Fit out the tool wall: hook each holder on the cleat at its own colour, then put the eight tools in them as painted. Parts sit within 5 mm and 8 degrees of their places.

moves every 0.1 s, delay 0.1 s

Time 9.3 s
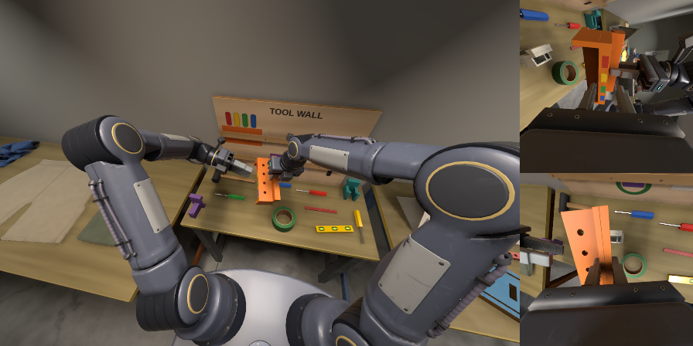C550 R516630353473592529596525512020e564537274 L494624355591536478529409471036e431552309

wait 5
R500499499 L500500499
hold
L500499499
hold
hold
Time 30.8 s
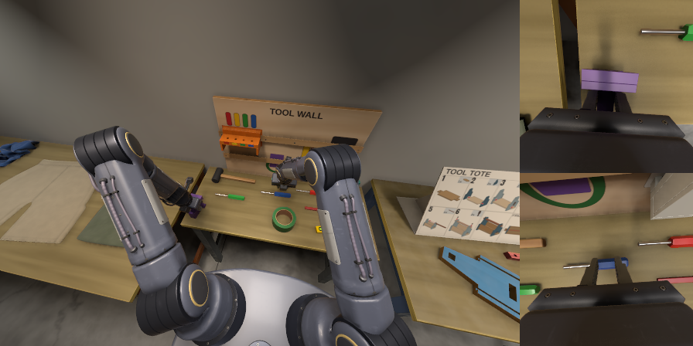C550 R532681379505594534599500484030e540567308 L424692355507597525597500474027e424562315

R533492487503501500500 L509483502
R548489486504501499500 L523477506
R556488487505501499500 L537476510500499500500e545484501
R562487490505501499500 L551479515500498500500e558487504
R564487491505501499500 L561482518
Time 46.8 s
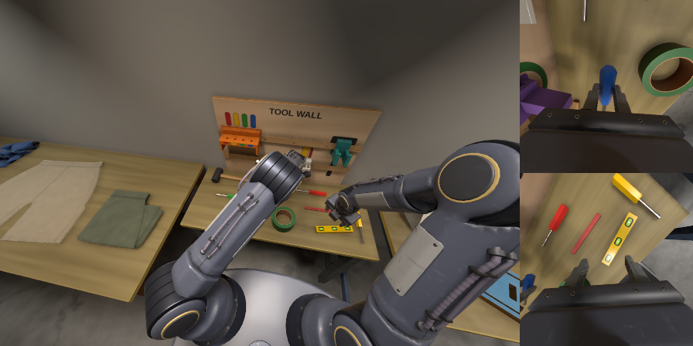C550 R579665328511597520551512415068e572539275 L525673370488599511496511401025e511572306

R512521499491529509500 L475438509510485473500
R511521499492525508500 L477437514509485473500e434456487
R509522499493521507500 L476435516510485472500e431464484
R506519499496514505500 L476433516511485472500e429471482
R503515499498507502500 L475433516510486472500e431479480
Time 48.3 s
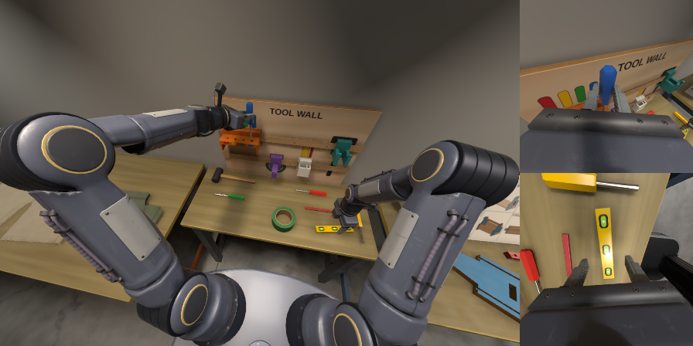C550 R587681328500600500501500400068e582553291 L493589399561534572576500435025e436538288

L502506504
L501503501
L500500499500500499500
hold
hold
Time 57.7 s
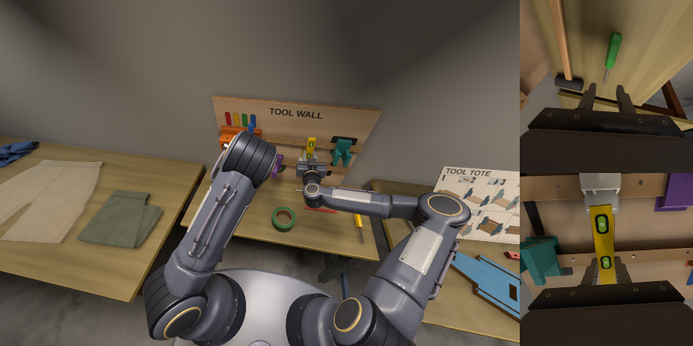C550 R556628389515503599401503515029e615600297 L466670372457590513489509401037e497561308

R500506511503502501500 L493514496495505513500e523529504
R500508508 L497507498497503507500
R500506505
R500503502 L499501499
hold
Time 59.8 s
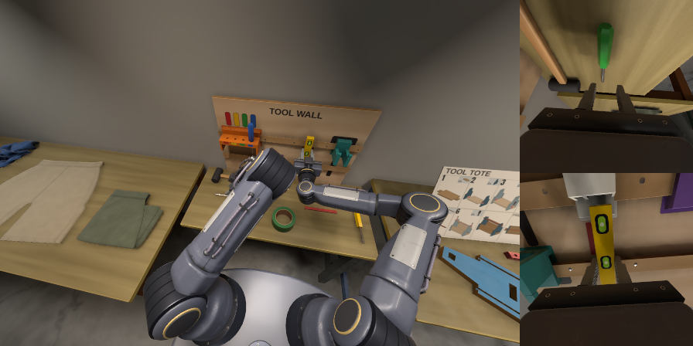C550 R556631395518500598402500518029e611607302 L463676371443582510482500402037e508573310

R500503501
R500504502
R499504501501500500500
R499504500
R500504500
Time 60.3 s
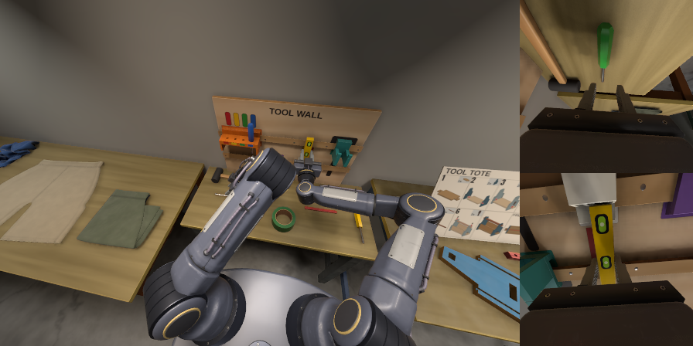C550 R556634396518499598402500518029e611608303 L463676371443582510482500402037e508573310

R500503499
R499502499
hold
hold
hold
R499501499 L500499499500500500504
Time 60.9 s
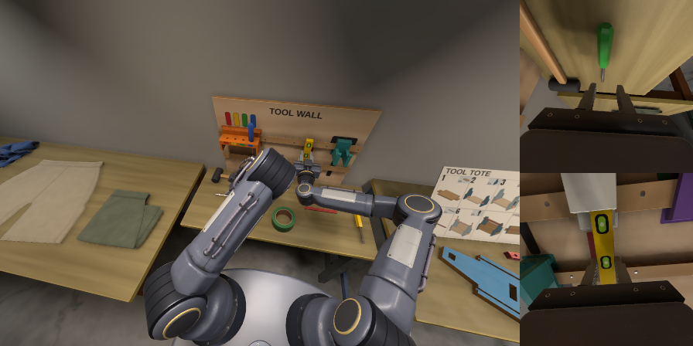C550 R556636396518499598402500518029e610610303 L463676371443582510482500402037e508573310

R499505499
R500512499
R499517499 L499500499
R499518499
R499517499
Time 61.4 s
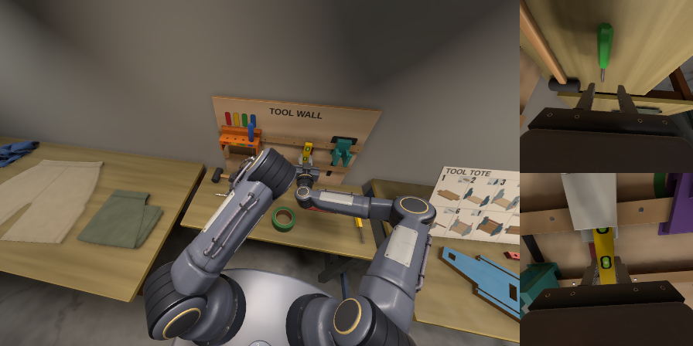C550 R556642396518499598402500518029e610614304 L463676371443582510482500402041e508573310

R499513499
R499509499
R499505499
R500502499
hold
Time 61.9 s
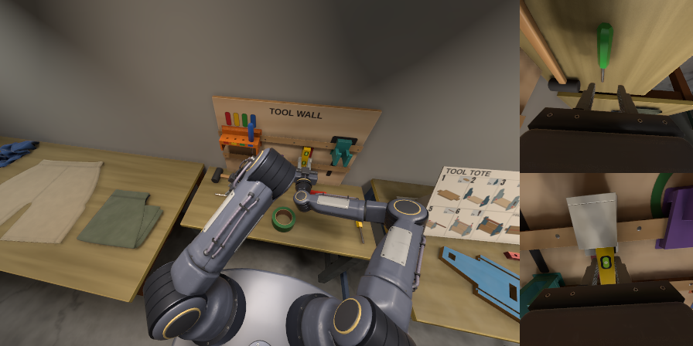C550 R556648396518499598402500518029e609618304 L463676371443582510482500402041e508573310

hold
hold
R499499499500501500512
hold
R499499500500500500500
hold
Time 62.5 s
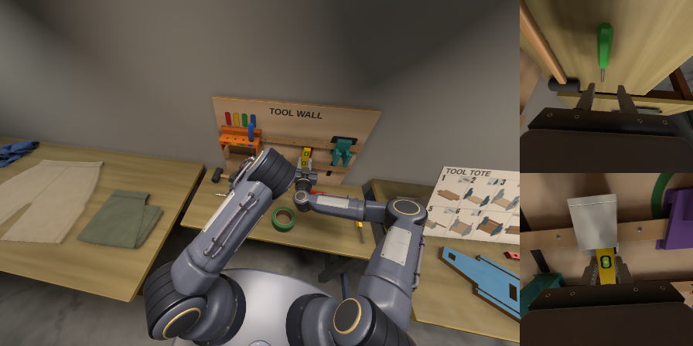C550 R556648396519499598402500519040e609619304 L463676371443582510482500402041e508573310

R499499499
hold
L501499499
R499499498 L504499499
R499499494 L512500499
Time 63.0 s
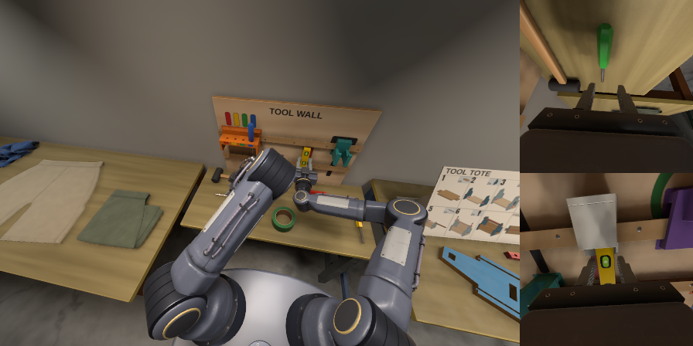C550 R556648396519499598402500519041e609618304 L464676371443582510482500402041e508573310

R498499488 L524501498
R496500480 L532503498
R495500471499499499500 L532506498
R495502466497497497500e510492492 L522508498
R497505465493494495500 L511510499
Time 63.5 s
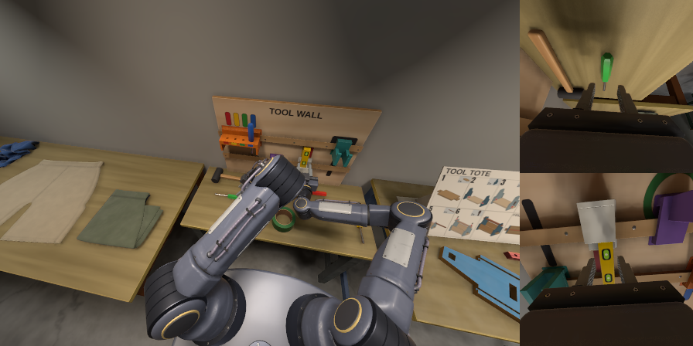C550 R555648388518500598402500518041e611619303 L476678371443582510482500402041e513576307

R500509472487489491500 L501508500
R505512481482485488500 L497504500
R508515486480483486500 L498501500
R509516488478481485500
R510516488477480484500
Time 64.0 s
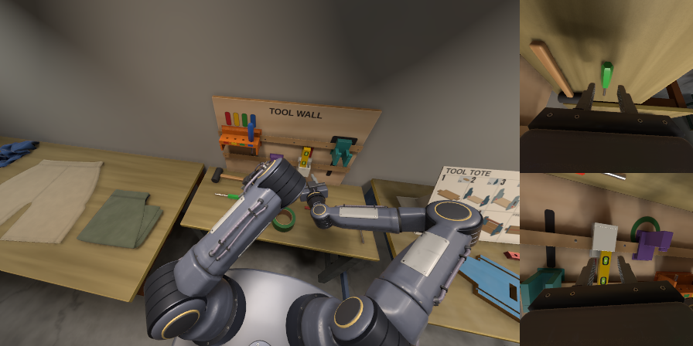C550 R557655374496527596403522489041e620601292 L479681371443582510482500402041e514579308

R512516487477481484500
R511516487478481485500
R510516486478481485500
R511515486478481485500
R511512487480483487500
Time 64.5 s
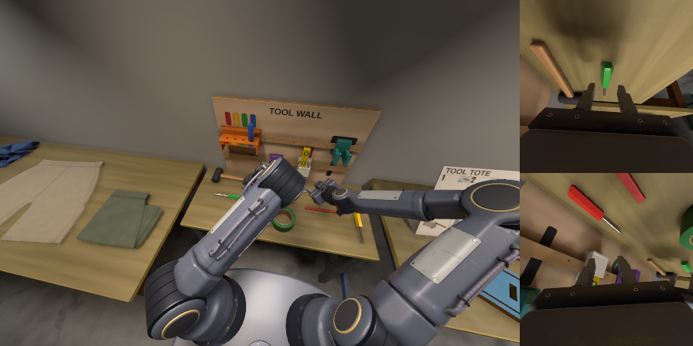C550 R563664367479568571424534445041e612570284 L479681371443582510482500402041e514579308

R511510488481484488500
R512512486480484486500 L499500499
R514512485479483485500e440487523
R516513484478482484500e452499524
R518515483477482484500
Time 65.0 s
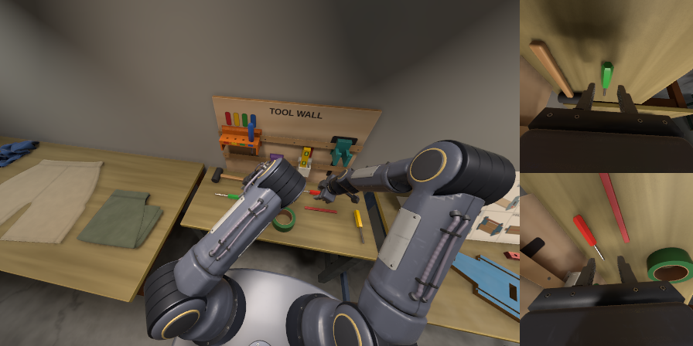C550 R570670361481590539451525417041e582553292 L479681371443582510482500402041e514579308

R516515484479483485500
R514515487483486487500
R509515490488490491500
R505515494493494495500
R502510497
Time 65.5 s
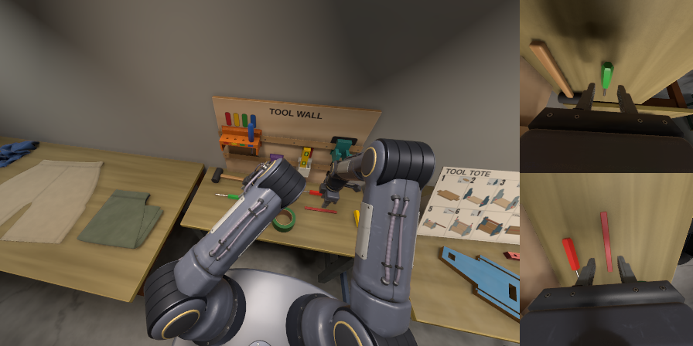C550 R578678354498600503481502402041e566559303 L479682371443582510482500402041e514579308

R500505498
hold
hold
R499500500
hold
hold
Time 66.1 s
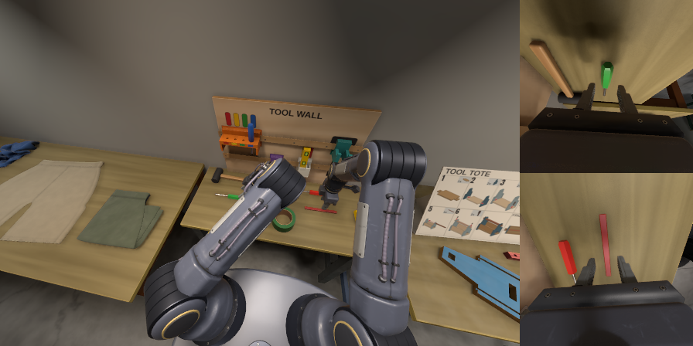C550 R578681354500600500483500402041e566562305 L479682371443582510482500402041e514579308

L497502500
L494506500
L488515501501499499500
L484523502
L483523502e498519512
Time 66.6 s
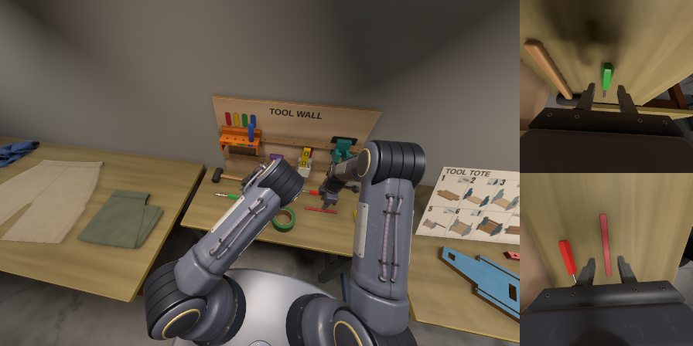C550 R578681354500600501483500402041e565562305 L476685371444582510482500402041e513581310

L486518502
L491512501
L496505500
hold
L499500499
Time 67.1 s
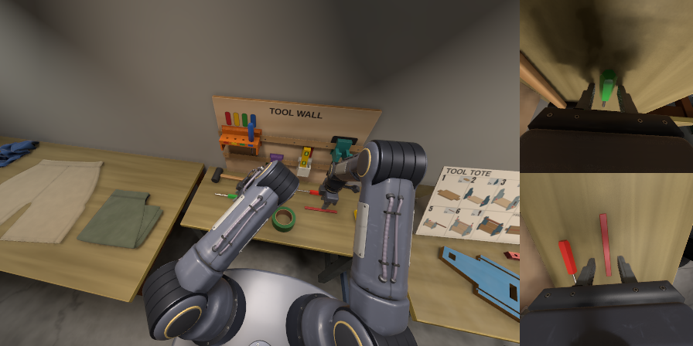C550 R578681354500600501483500402041e566562305 L470693372444582510483501402041e512587314

hold
hold
L500499499500500500460
hold
hold
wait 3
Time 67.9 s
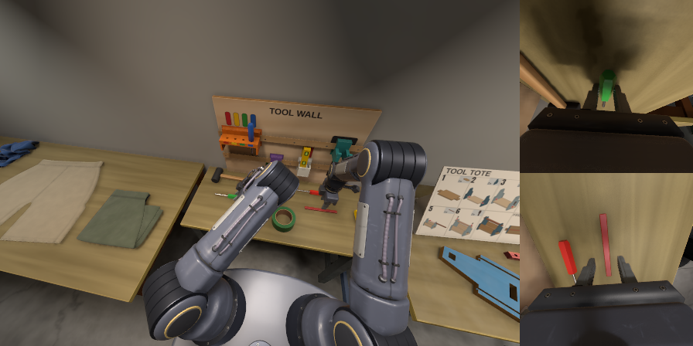C550 R578681354500600500483500402041e566562305 L470694372444582510483501402025e512587314

hold
L499498499
L499496499
L500489500500500499500
L500480500501499498500
L502468502503496493500
L504457504505493487500
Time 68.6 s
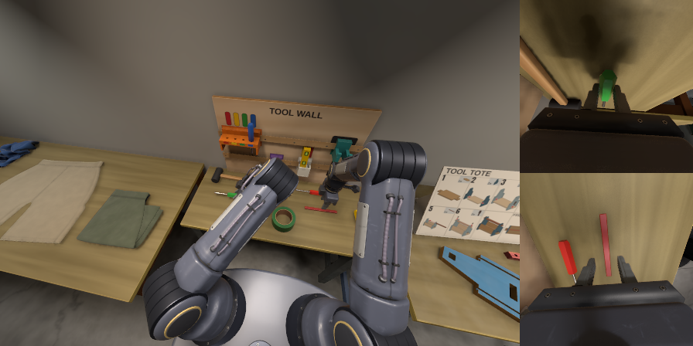C550 R578681354500600500483500402041e566562305 L470689372445583511483501401025e511583313

L505448507507489480500
L506443509508487475500e452444489
L507440509509486473500
L508439510510486473500
L509438511510485473500
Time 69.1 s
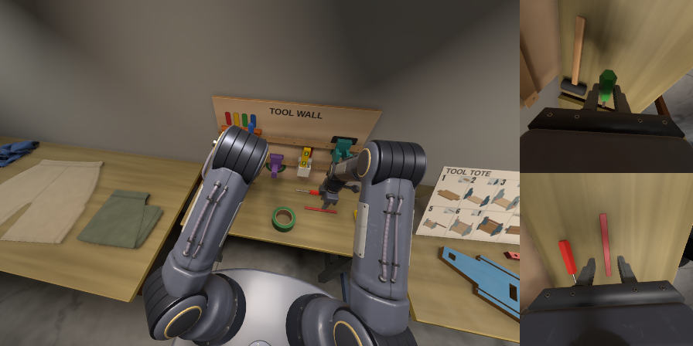C550 R578681354500600500483500402041e566562305 L474661376477596515507517402025e489555307

L508438511509485473500
R500499499 L508436512510486472500
L507435512510486472500e458480475
L508435513510486472500
L509436515510486473500
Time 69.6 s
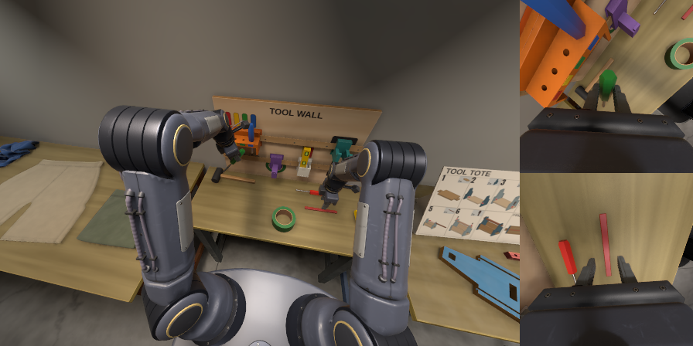C550 R578681354500600500483500402041e566562305 L478627383522592533544521413025e462538293

L508435519510485473500
L508437522510486474500
L506446523509488477500
L506460522507491482500
L505479519505494488500e503503508
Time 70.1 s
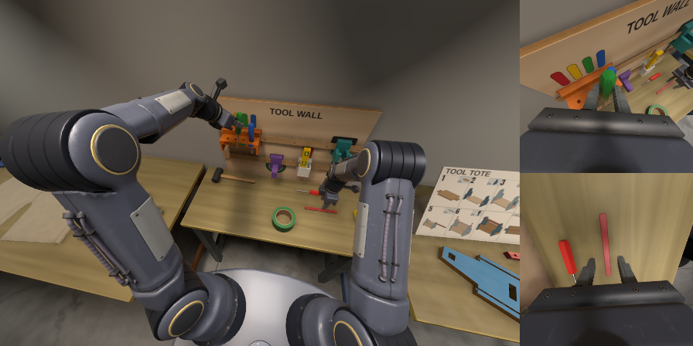C550 R578681354500600500483500402041e566562305 L483594394549566557572506431025e448535285

L504496515502497494500
L503506510501499498500
L501509507
L500506503
L501502501
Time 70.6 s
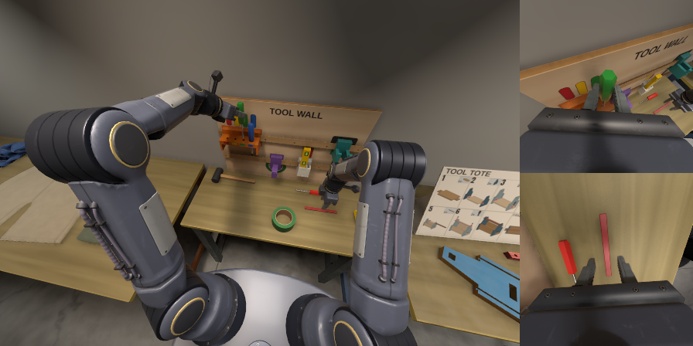C550 R578681354500600500483500402041e566562305 L484591402553557562576500435025e450537290

hold
L500500499
hold
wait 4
L501498498
hold
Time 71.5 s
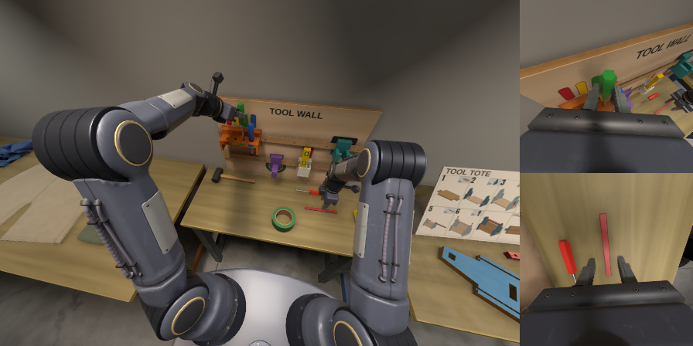C550 R578681354500600500483500402041e566562305 L485592403553558562576500435025e450537291

hold
hold
L500500499
L500501499
L500502499
L500503499501500500500
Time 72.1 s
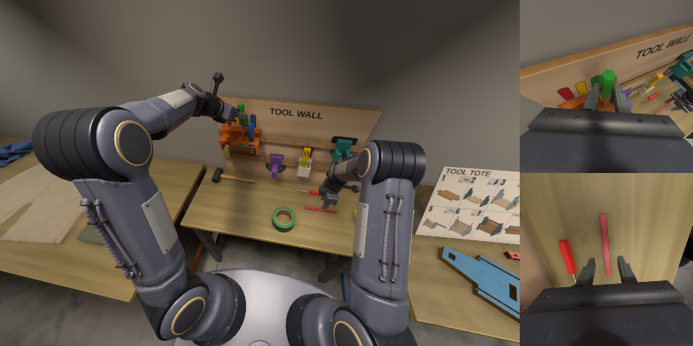C550 R578681354500600500483500402041e566562305 L485592403553558562576500435025e450537291

L500504499
L500504498
L500505498
L500505499
L500503499
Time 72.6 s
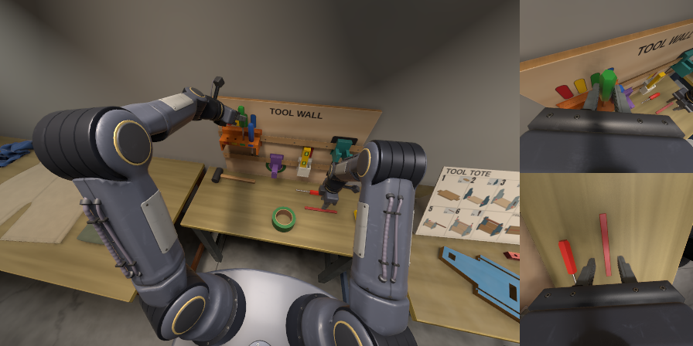C550 R578681354500600500483500402041e566562305 L485595403553557563576500435025e449537291

L500501499
hold
hold
R500503499500500500490 L500502498
R501509499 L500505498
R501519499 L500511499
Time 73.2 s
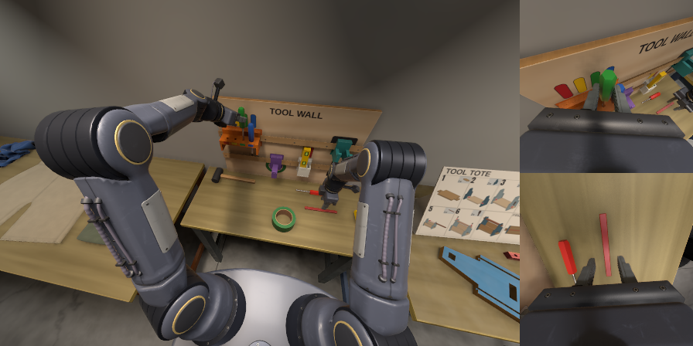C550 R578681354500600501483501402041e566562305 L485596403553557563576500435025e449537292

R501527499 L500517499
R501527498499500500500 L500519499500499499500
R501523499 L500520498
R501513499 L499519498
R500506499 L500518498
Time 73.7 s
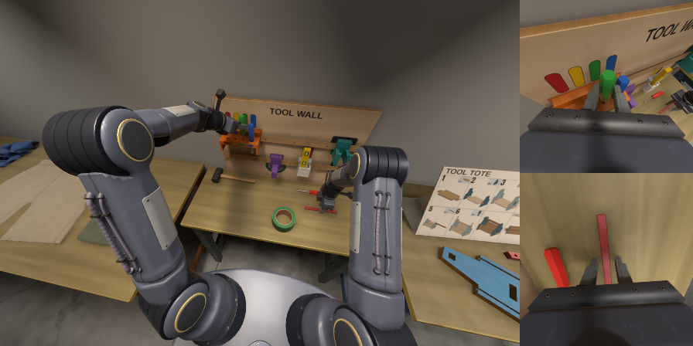C550 R579694354500600499483499402031e567571311 L485605403553557563577500436025e448539294

L500513499
L500509499
L500505499
hold
L500500499
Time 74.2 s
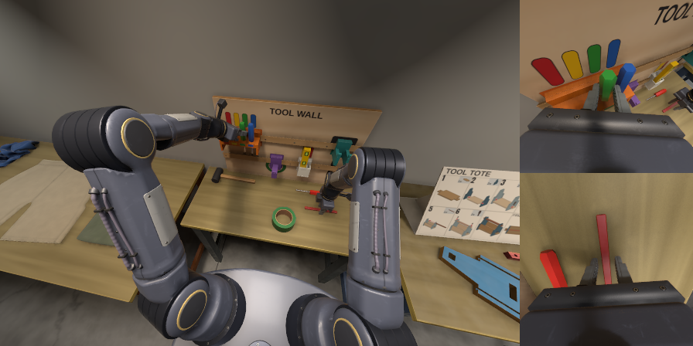C550 R579696354500600499483499402031e567572312 L485612403553557563577500436025e447541297

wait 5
R501500499
hold
hold
hold
R500499499501499500469 L500499498500500500510
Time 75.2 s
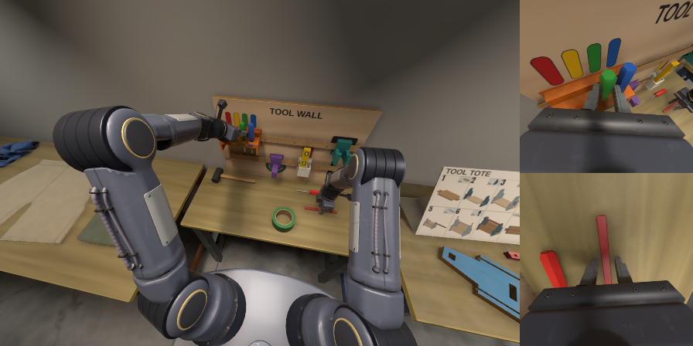C550 R579696354500600499483499402031e567572312 L485613403553557563577500436025e447541298

L500499498500500500504
R500499499500500500500
hold
hold
hold
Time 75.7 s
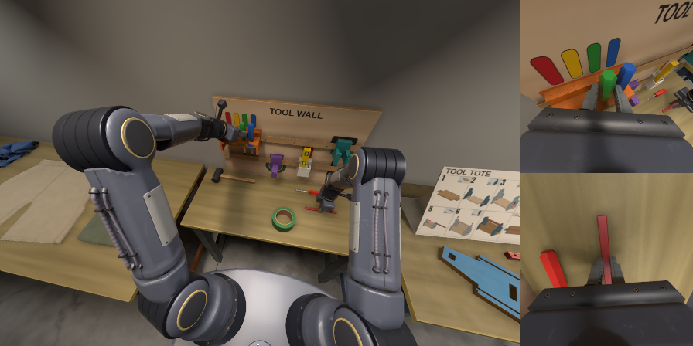C550 R579696354500600500483500401014e567572312 L485613403553557563577500436029e447541297

R500499499
R500498499 L499498498
R499493499 L497496496
R498486499500500501500 L495493492
R494477500501500506500 L492490484
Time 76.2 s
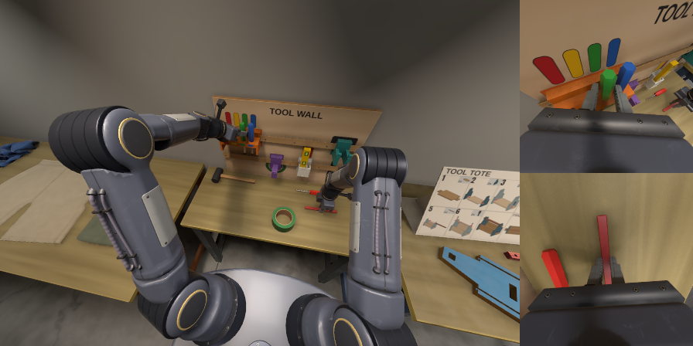C550 R579694354500600500483500401014e567571311 L484612402553557563577500436029e446540297

R488469501503499512500 L489487475
R481464500504499519500 L495487466500498499500
R473460500505499526500 L507490457499495497500
R469458501506499530500 L522495453499492496500
R468456502506499531500 L536499454499489494500
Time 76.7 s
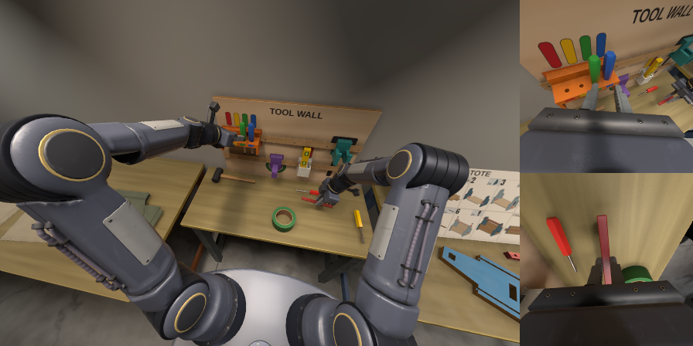C550 R569676354468594506484501401014e581562301 L483606385551555566580497440029e440535282

R473462502505498527500 L537501462498490494500
R481472502504499520500 L527502472498493496500
R487482501503500513500 L518502482499495497500e492502499
R488484501503500511500 L516502484499495498500e490503503
R488483500502499511500 L515501484499495498500
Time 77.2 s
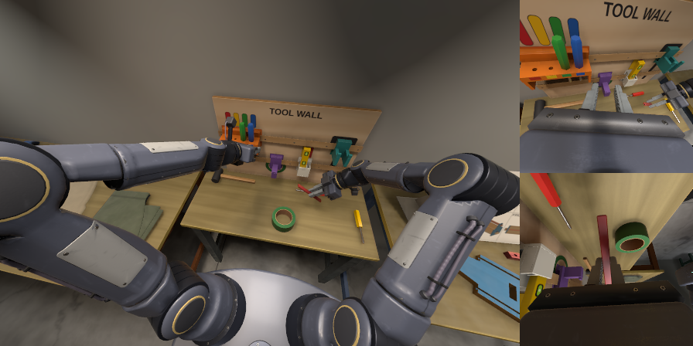C550 R557660356435575512485503401014e595561292 L498607369545553572588489453029e434534272

R489483499502499512500 L518500482500496497500
R483474500504499518500 L528501473500493495500
R475462500505499525500 L540503462499489494500
R476460500505499526500 L546503456498488493500
R480466500505499523500 L546503456498488493500
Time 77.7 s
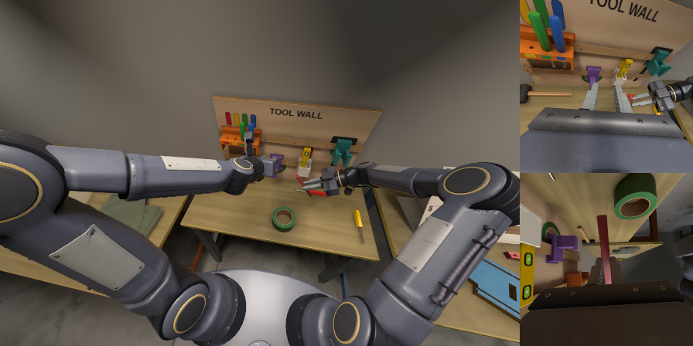C550 R548646356414548515486505401014e602564289 L514608354538551577592481467029e435534275

R486477500503499516500 L541505465499489494500
R493488500501500508500 L534507476499491495500
R496494500501500503500 L525508490499494497500
L514507502500497498500
L506506507500499499500
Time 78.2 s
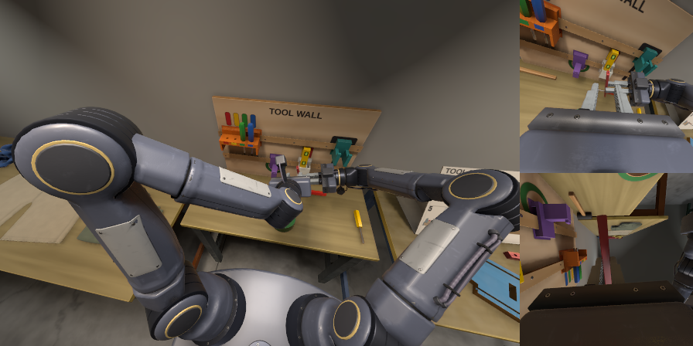C550 R543637357406529516485507401014e606568289 L533612341530550581594472483029e452534285

L502503505
L500500501500500500500
hold
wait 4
L498500500
R498500499
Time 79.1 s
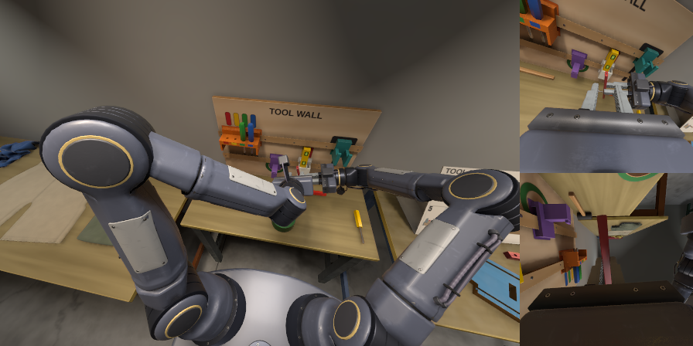C550 R543637357406529516485507401014e606568289 L534613343529550581594471483029e456535287

hold
hold
hold
L500500501500500500495
L501502504
L503506510
